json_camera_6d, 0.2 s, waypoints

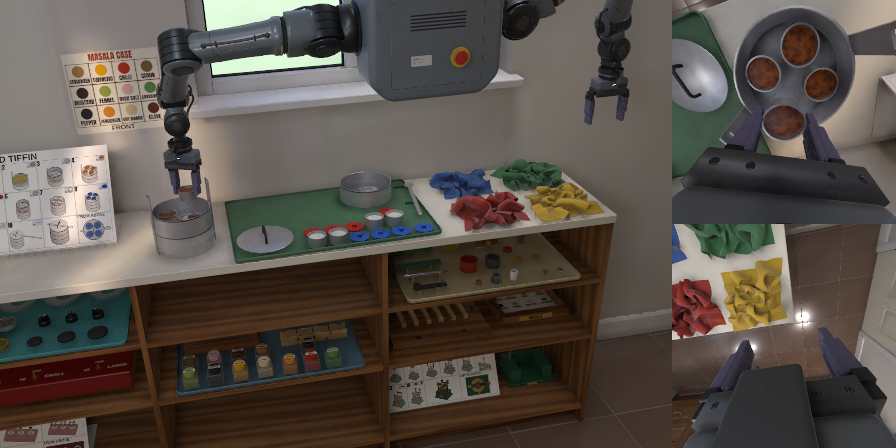R 805 -319 2089, 4 89 45, 98 -14 17, 94. L -438 -101 2048, 4 89 45, -97 -8 25, 55. Base. Camera 1822, -4 -89 -45
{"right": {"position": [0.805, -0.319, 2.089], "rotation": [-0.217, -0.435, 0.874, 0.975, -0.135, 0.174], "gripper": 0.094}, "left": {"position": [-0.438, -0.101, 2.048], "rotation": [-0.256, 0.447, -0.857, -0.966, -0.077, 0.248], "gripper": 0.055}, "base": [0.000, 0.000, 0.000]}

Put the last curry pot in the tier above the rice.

{"right": {"position": [0.805, -0.318, 2.088], "rotation": [-0.217, -0.435, 0.874, 0.975, -0.135, 0.174], "gripper": 0.094}, "left": {"position": [-0.442, -0.104, 2.054], "rotation": [-0.257, 0.447, -0.857, -0.966, -0.081, 0.247], "gripper": 0.045}, "base": [0.000, 0.000, 0.000]}
